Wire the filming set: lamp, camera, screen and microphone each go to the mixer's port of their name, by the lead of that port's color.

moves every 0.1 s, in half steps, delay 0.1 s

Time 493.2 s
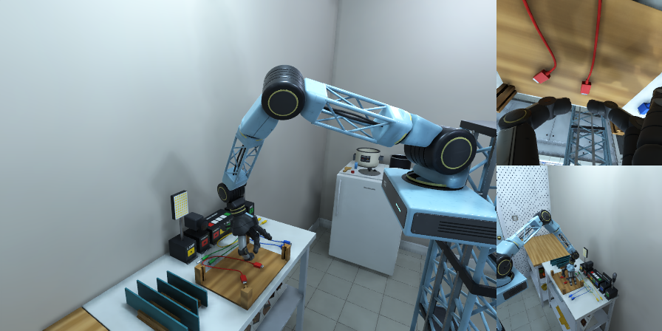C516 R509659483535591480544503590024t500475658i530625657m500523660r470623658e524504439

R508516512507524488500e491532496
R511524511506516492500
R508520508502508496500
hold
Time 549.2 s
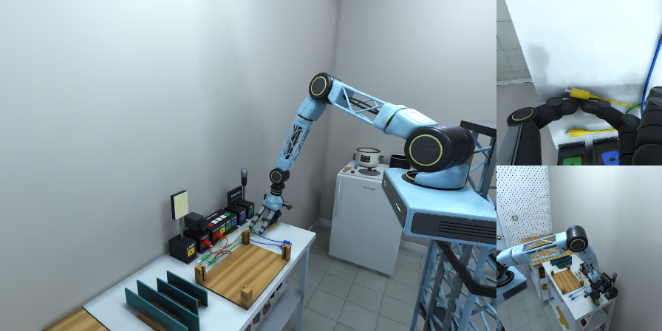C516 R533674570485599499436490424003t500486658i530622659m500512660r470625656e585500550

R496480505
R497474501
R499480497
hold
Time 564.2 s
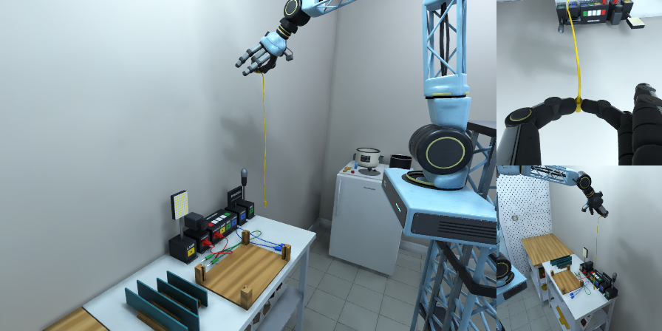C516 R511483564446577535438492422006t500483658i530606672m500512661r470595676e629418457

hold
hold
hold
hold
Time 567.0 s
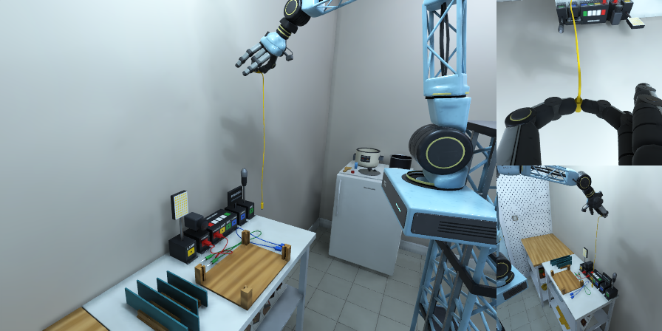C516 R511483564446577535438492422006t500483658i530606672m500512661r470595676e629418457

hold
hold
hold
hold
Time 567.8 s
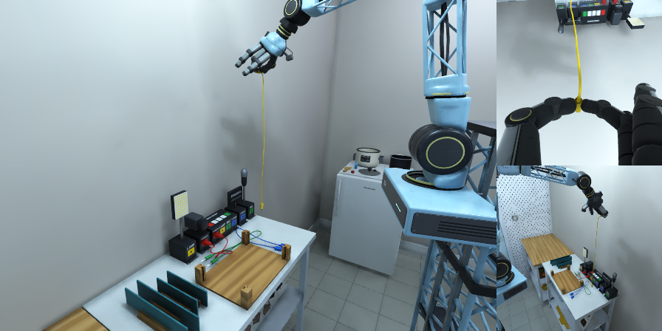C516 R510483560446577534438491422006t500483658i530606672m500512661r470595676e632417456

R476496394t500520486m500468475r500499501
R473498395497500497500t500517489i500501499m500472480r500498501
R474496393495500496500t500514491i500499500m500477484r500495502
R474494393496498494500t500511493m500481488
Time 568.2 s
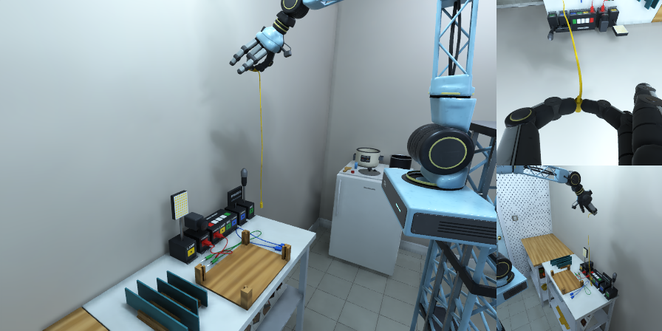C516 R505482541448578534437491422006t500483658i530606672m500512661r470594676e637417452

R472494392496498494500t500510494i500503498m500482489r500499501
R474496393495500496500i500506496r500502500
R474496393495500496500
R474496393495498496500i500506496r500502499
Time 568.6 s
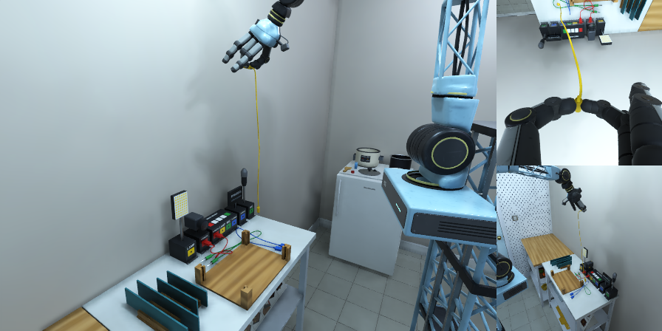C516 R499481515450581531437491423006t500483658i530601675m500512661r470592678e641416450

R473496395495498496500
R473496395495498496500
R475498396495500496500
R476510403
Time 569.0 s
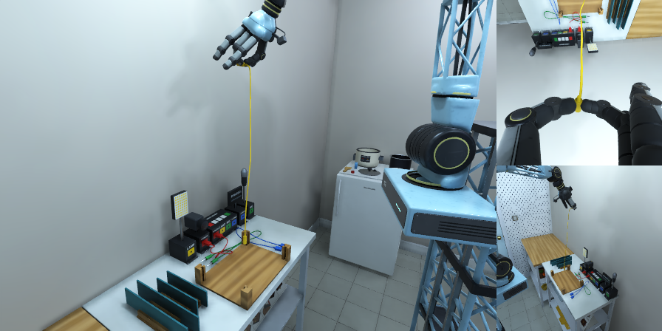C516 R494480493453583529438491422006t500483658i530601674m500512661r470594677e640416448

R479528417497498497500
R485562444496498498500t500511493i500506496m500481488
R492592473494500499500
R502614496493498501500
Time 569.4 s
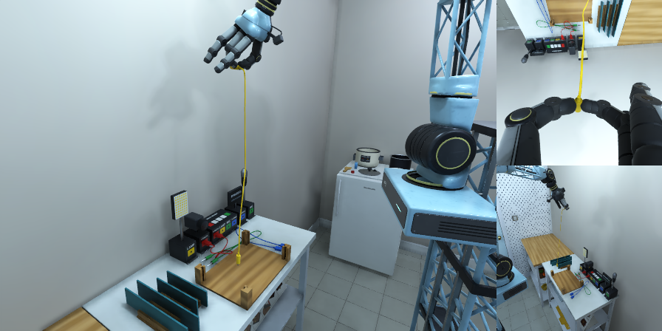C516 R490489477454585527437491423006t500483658i530602674m500512661r470594677e636417448

R514622513492498503500t500514491m500478485r500501500
R530620530492500503500t500516490m500475482
R545614548492500503500t500518488m500472479
R555610560t500520486m500469476
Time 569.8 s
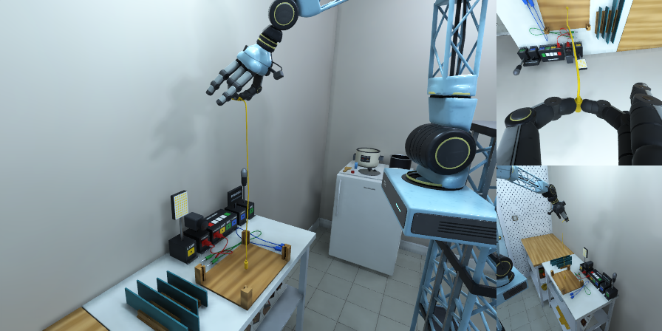C516 R494514481453585523438486423006t500483658i530602674m500512661r470595676e635417449

R556610563495498502500t500521485m500466473
R540616559496498500500
R522624551498498499500
R496630544499496497500
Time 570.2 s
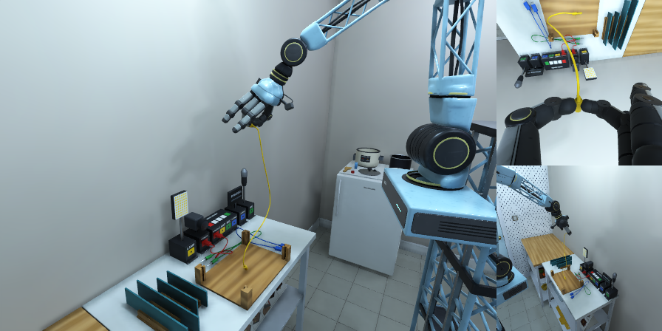C516 R504538493451585519439482423006t500483658i530602674m500512661r470595677e628417451

R481632540502496496500
R468626534502494496500
R459618530502494496500
R455612533501494498500
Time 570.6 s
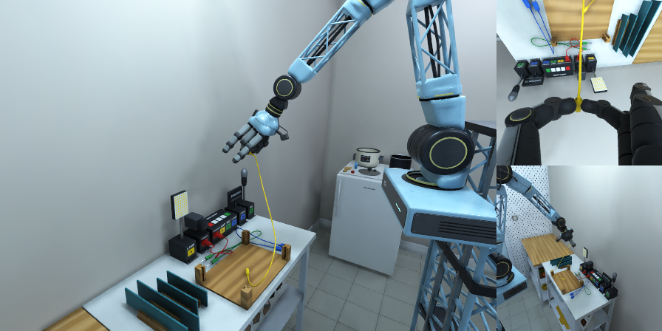C516 R499566501453586518441484421006t500483658i530602674m500512661r470595677e604423460

R455610535501494498500
R461610544501494498500
R474612556501494498500
R484614567501494498500
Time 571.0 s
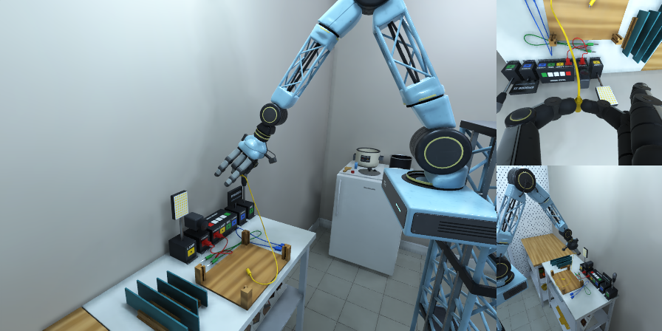C516 R491589510455587517444487418006t500483658i530602674m500512661r470595677e583436477

R494616576501494498500
R500618581501494498500
R501618583
R499620582500496500500e465598611
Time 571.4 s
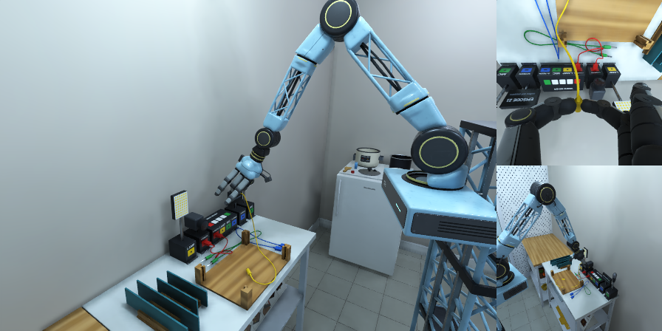C516 R490611524456588516447488416006t500483658i530602674m500512661r470595677e574448493

R497618573503496499500e466600599
R492610555e465596576
R487598536e464588554
R483586519e465578535
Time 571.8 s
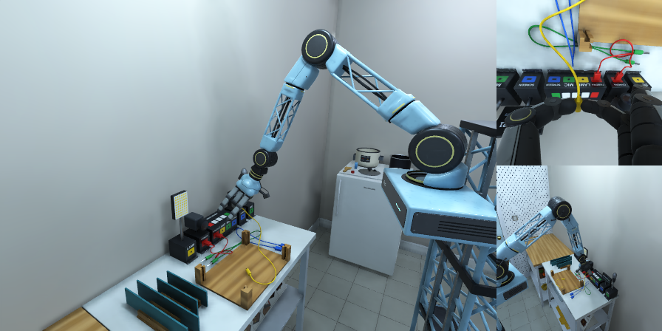C516 R490639539457589515449490415006t500483658i530602674m500512661r470595677e564473516

R485570511499500502500e470564524
R487554505e476550516
R492538503e485536511
R497526501m500468474r500499500e491524507
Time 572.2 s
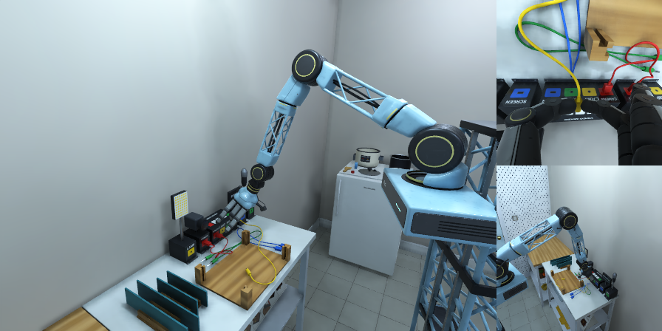C516 R487653542456589515449489415006t500483658i530602674m500512661r470595677e559484520

R497514501t500518488i500504498m500472479r500497501e495512502
Rt500514491i500501499m500476484r500495502e497504501
Rt500511493i500501499m500481488r500495502
Rt500510493i500501499m500483489r500498501
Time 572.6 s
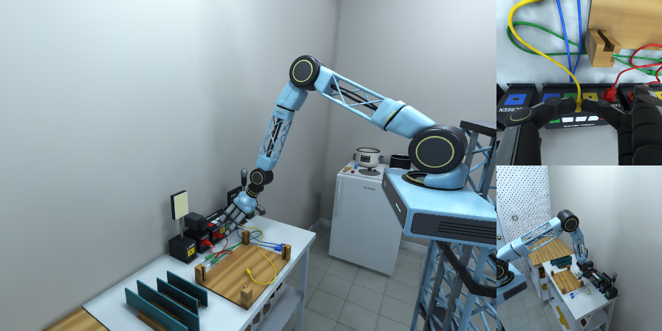C516 R487656542456589515449489415006t500483658i530603673m500512661r470592678e558486520

Ri500499500r500501499
Ri500513491r500515493
Ri500517488r500521489
Ri500518487r500521488
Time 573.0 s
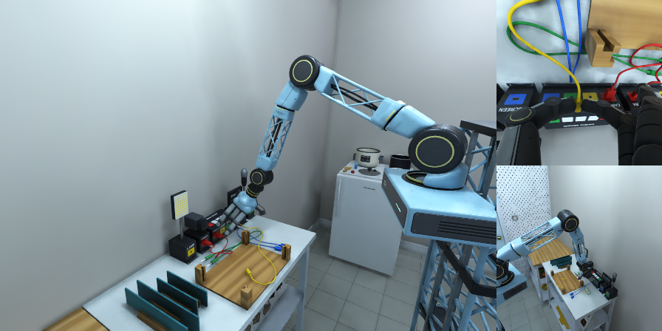C516 R487656542456588515449489415006t500483658i530613667m500512661r470602673e558486520

Ri500514489r500520487
Rr500517487
Rr500512490
hold
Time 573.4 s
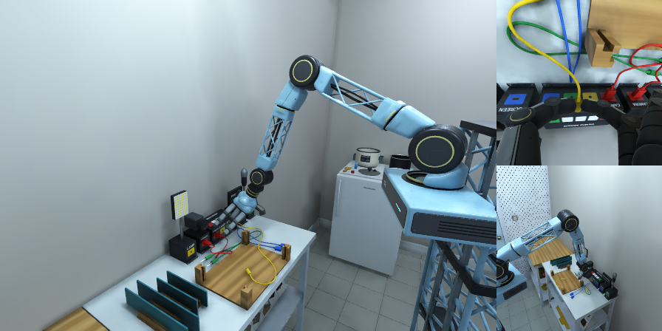C516 R487656542456588515449489415006t500483658i530624657m500512661r470623658e558486520

hold
hold
hold
R492512488499500497500
R484524476499498497500
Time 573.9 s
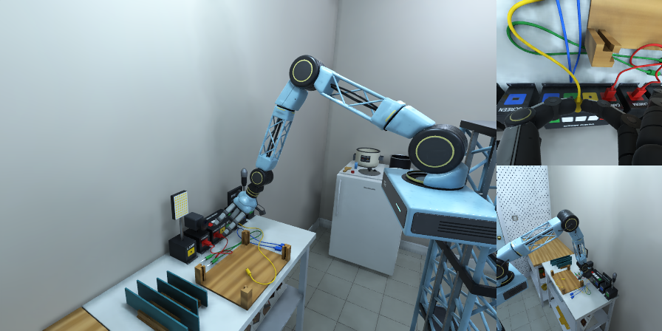C516 R487656542456589515449489415006t500483658i530624657m500512661r470626656e557487520

R480528470500498496500
R482524475500498496500
R486522481
R488520486499500497500
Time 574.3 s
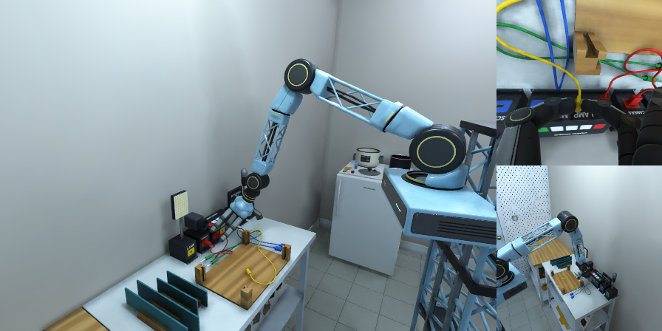C516 R483661536459590514450490414006t500483658i530624657m500512661r470626656e551491515

R487516494
R487512499
hold
hold
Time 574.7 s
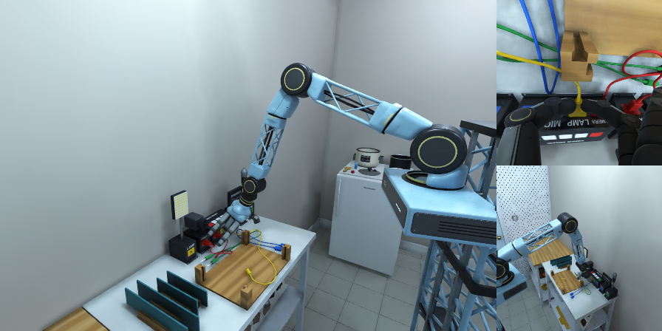C516 R481665535459590514449490414006t500483658i530624657m500512661r470626656e549494514

R500498500
hold
hold
R497502501
R497502503
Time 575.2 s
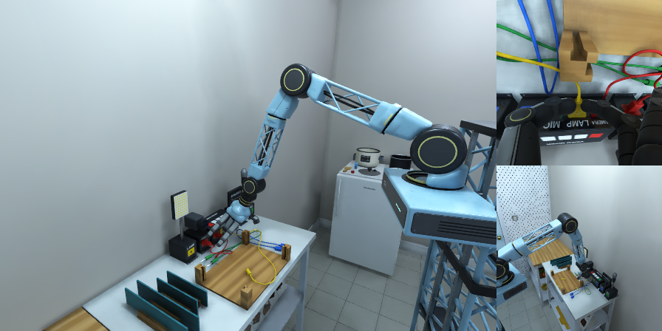C516 R480665535459590514449490414006t500483658i530624657m500512661r470626656e549494514

R497502503
R497502503
R497502503
hold
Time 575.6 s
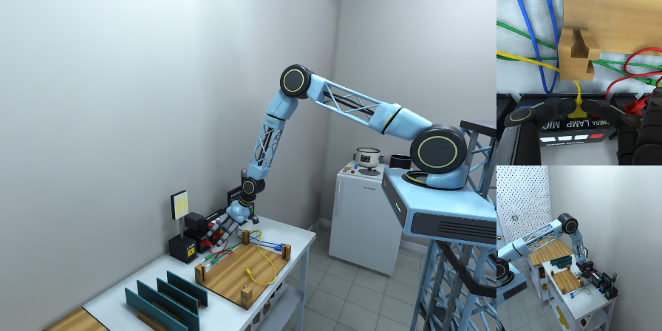C516 R480665536459590514449490414006t500483658i530624657m500512661r470626656e549495514

R497500501
R497500501
R497500503
hold
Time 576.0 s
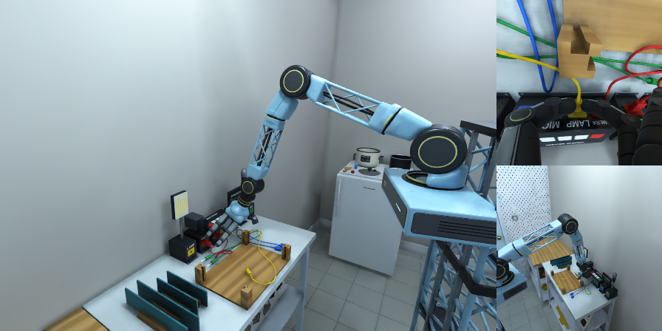C516 R479665536459590514449490414006t500483658i530624657m500512661r470626656e549495514

R497500503
hold
R497500503500498500500
R497500503500496500500
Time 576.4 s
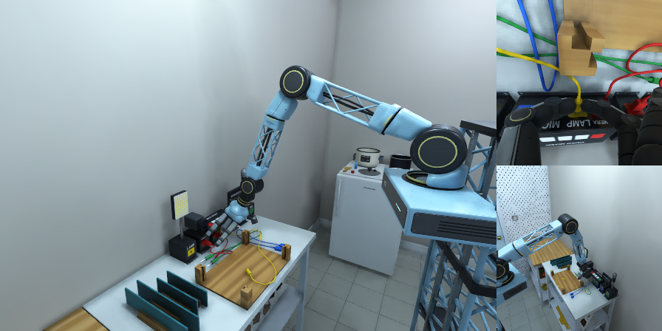C516 R478666536459590513449490414006t500483658i530624657m500512661r470626656e549495515

R496498505500496500500
R494498504500496500500
R494500504
R500500500500500500500
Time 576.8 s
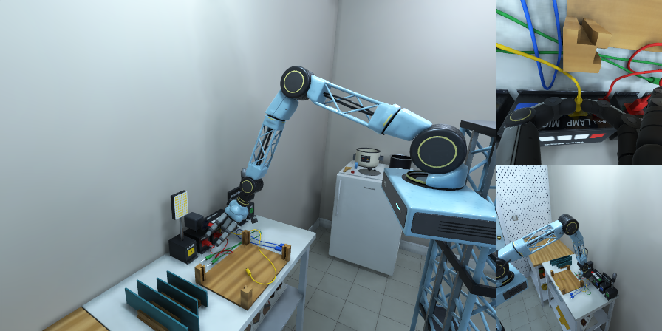C516 R478665537459591512452490413006t500483658i530624657m500512661r470626656e550496516

hold
hold
hold
hold
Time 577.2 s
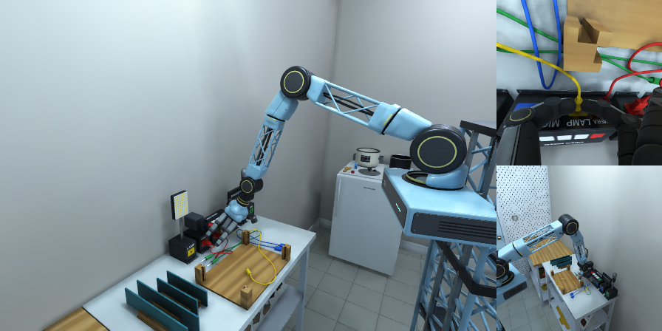C516 R478665537459591512452490413006t500483658i530624657m500512661r470626656e549496516

hold
R500500500499500502500
R502500501
R499498502499498502500
R497496501500496500500
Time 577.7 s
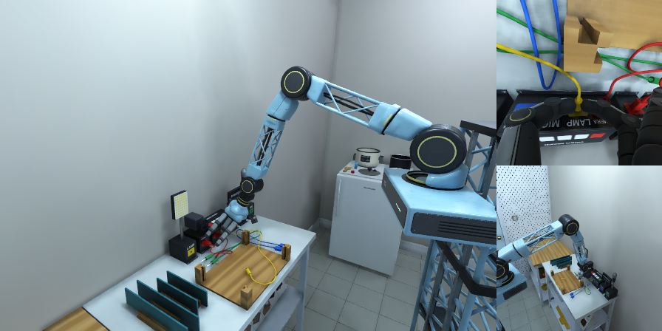C516 R478665537459590512452489413006t500483658i530624657m500512661r470626656e550496517

R496498500
R492500499
R491502501
hold
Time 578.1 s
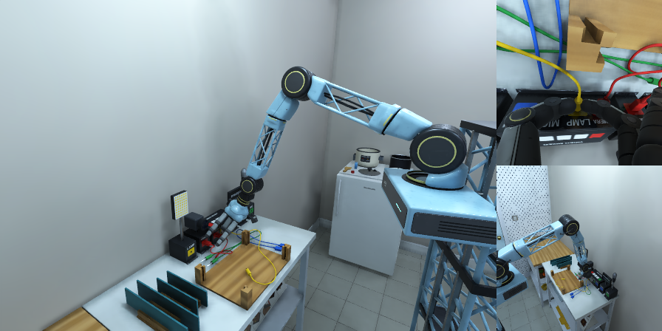C516 R477665537459590511453490412006t500483658i530624657m500512661r470626656e550496517

R495502502
R497500503
hold
R495498502
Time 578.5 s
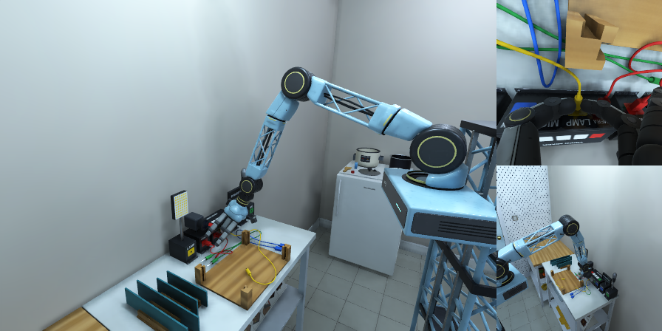C516 R477666537459590511453489412006t500483658i530624657m500512661r470626656e550497518

hold
hold
R497500501t500508495m500487492
Rt500503499i500501499m500495498
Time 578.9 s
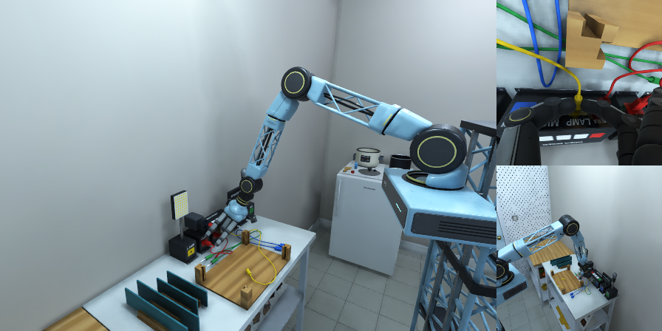C516 R477666537459590511453489412006t500483658i530624657m500512661r470626656e550496518

R503502497t500499500i500501500m500501500
R509502493
R516506487t500498500
R519506486i500499501m500502500
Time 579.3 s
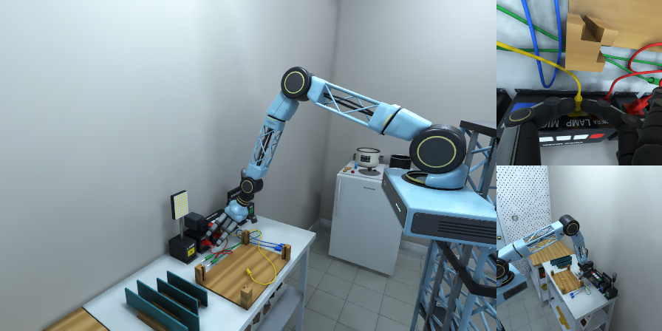C516 R478666536458590511453489412007t500482658i530624657m500512661r470626656e550496518

R521508487t500496500i500501500m500504500
R518510488m500505500
R511506494t500498500r500499501
Rt500501500
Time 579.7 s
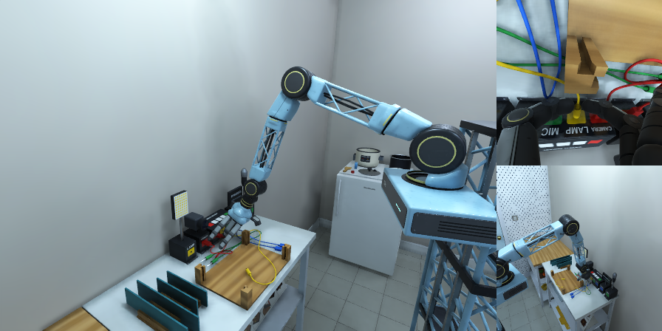C516 R482667534458590511453489412013t500479658i530625657m500516661r470626656e550496518

Rt500501500
Rm500501499
Rt500503500m500497499
Rt500505500m500494500
Rt500505500m500495500
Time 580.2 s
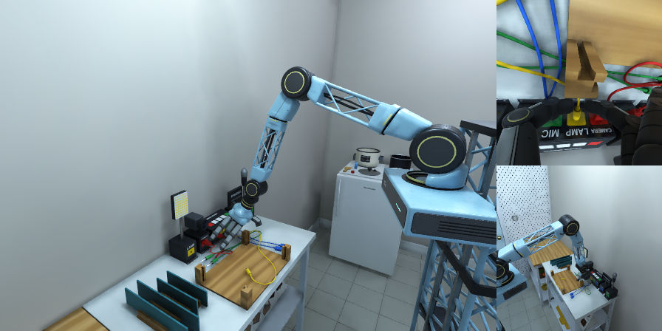C516 R482668534458590511453489412011t500481658i530623659m500515660r470625656e550496518

Rt500504500m500495500
Rt500504500m500495500
Rt500504500m500495500
Rt500504500m500495500
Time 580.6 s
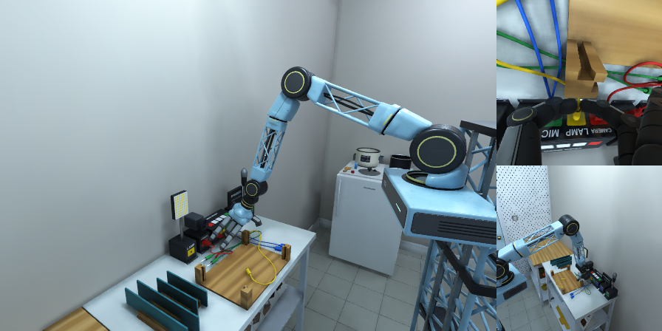C516 R482668534458590511453489412001t500486658i530623659m500510660r470625657e550496518

Rt500505500m500494500
Rt500500499m500494499
Rt500504497m500493496r500499501
R500500500i500499500m500493495r500496504
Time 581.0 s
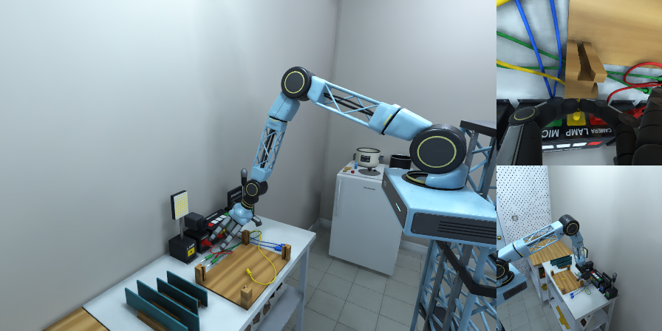C516 R482668534458590511453489412000t500486659i530623659m500508662r470625657e550496518

Rt500506497i500498502r500494505
Ri500498502r500494505
hold
Rr500496503
R496500505
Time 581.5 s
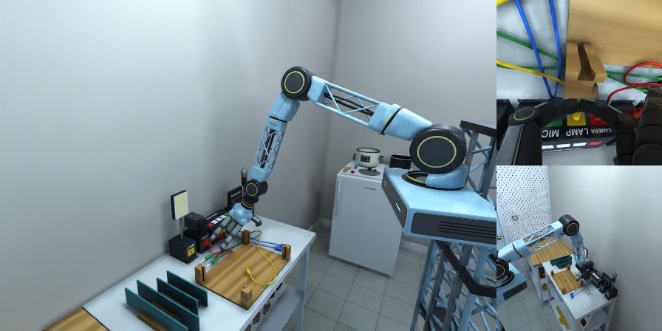C516 R482668534458590511453489412000t500487658i530620661m500508661r470619662e550496518

R492500508i500499500
R490498509
R485496509
R482496507i500498502r500501500
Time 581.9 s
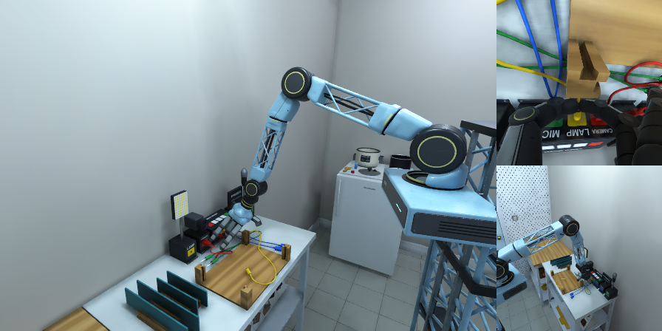C516 R482668534459590511453489412000t500487658i530618662m500508660r470616664e551497518

R479498508i500498502r500501499
R478500510i500498501
R483502510r500501499
R483502514i500501499
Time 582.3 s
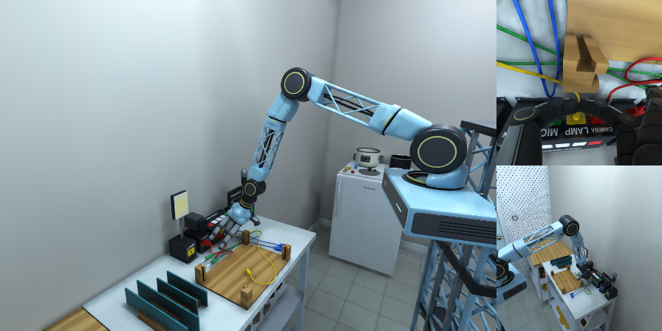C516 R480668535459590511453489412000t500488658i530616664m500508660r470616664e550497517

R485502515
R485500515
R485498515
hold
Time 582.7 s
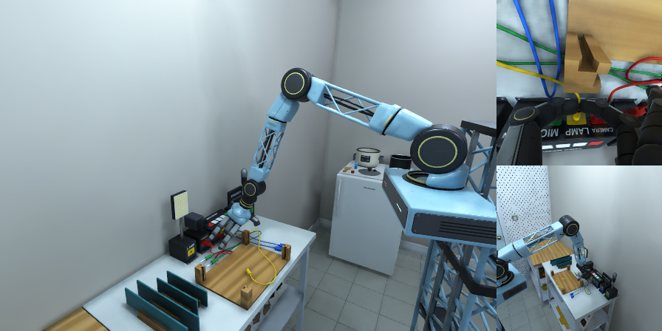C516 R481668535459590511453489412000t500488657i530618663m500509659r470618663e550497518

R484498513i500499501m500491497r500499501
hold
Rt500505498i500498502m500489496r500498502
hold
Rt500506497i500498502m500488495r500499500
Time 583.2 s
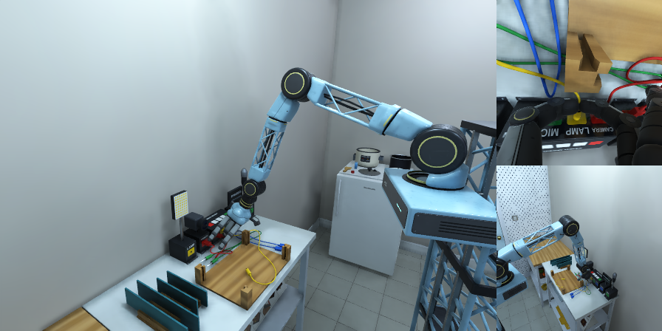C516 R481668535459590511453489412000t500488657i530617664m500509659r470617664e550497518

R485498511i500498501r500502498
R491498507t500502498i500501499m500494497r500505496
R497498503t500495500i500506495m500504500r500508493
R498500504t500490501i500510492m500511500r500509493
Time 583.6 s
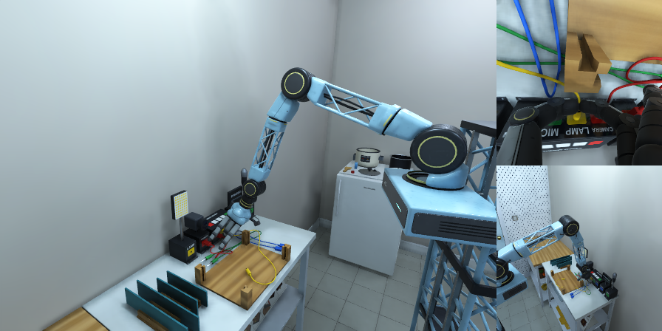C516 R481668535458590511453489412000t500488657i530615665m500509659r470615665e550497518

R497500503t500489502m500512501r500508493
Rt500492501m500510501r500508493
R501498498t500496500m500505501r500505496
R503488499t500499500
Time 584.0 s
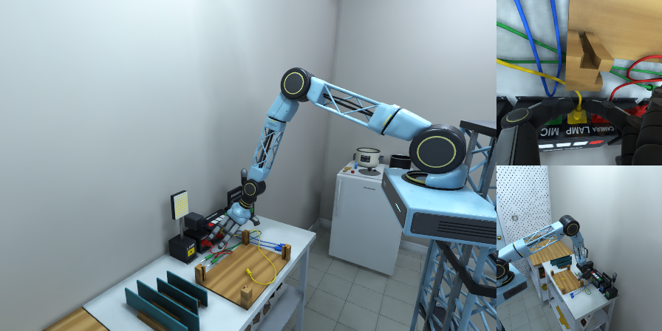C516 R480668535458590511453489412019t500478658i530624657m500520660r470624657e550497518

R503474499
R505462498m500499500
R507454494
R509446493
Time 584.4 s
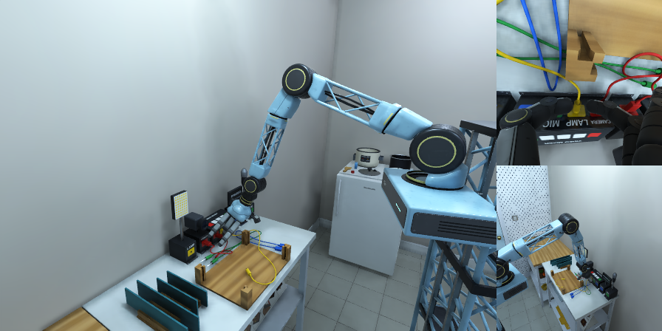C516 R481662535458590511453489412021t500477658i530624657m500521660r470625657e552490516

R512444492
R509462493
hold
hold
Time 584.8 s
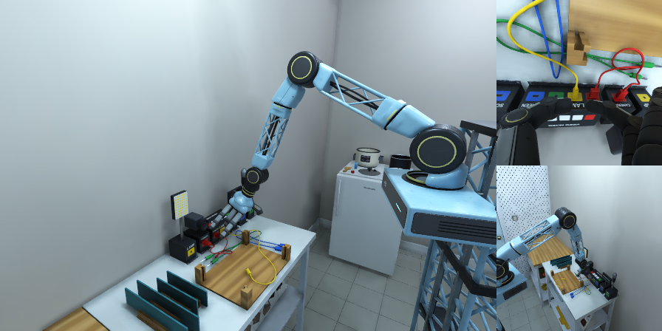C516 R483653533458590511453489412020t500477658i530624657m500521660r470625657e555483514

hold
R493488480503494497500t500498500m500502500
R484480461507488494500t500496500m500504500
R481480453511480489500
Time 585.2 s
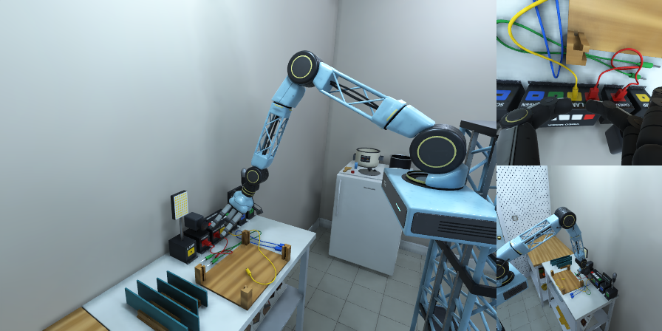C516 R482651531459590511456491411021t500476658i530624657m500521660r470625657e553481509

R483486458514472487500
R485488465515470485500
R486492466515468485500
R486496466513468484500
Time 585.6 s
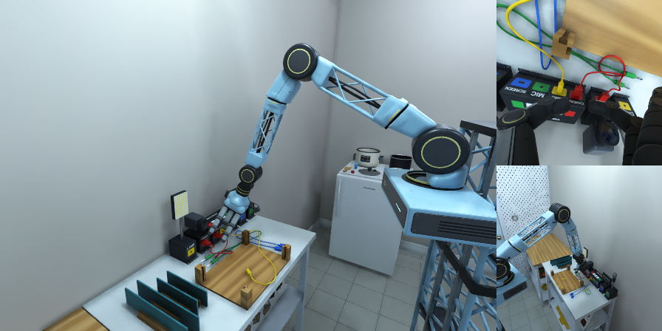C516 R479648523465593513474504404028t500473658i530624657m500524660r470625657e546478494

R486496468513468484500
R487496470513470484500
R487498468513470484500
R487500470512468483500
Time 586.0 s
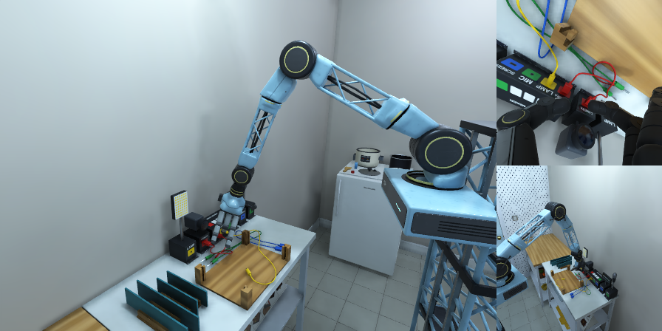C516 R476648516473595515498515401028t500473658i530624657m500524660r470625657e542478483

R488500473512468483500
R489500474512468483500e483506458
R488500471510468482500e483508462
R487500470510468482500
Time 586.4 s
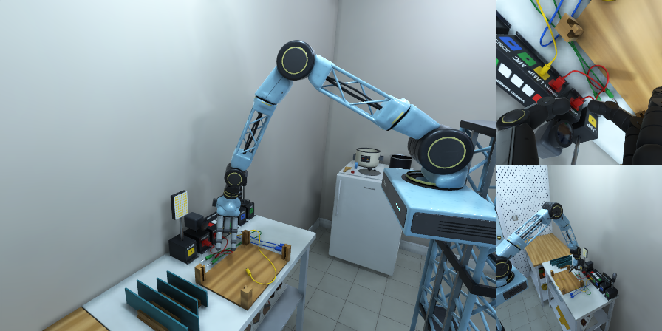C516 R474648510480597517524522405028t500473658i530624657m500524660r470625657e539479476

R489500474507468483500
R489500474507468483500
R488500473507468483500
R487502470507468483500
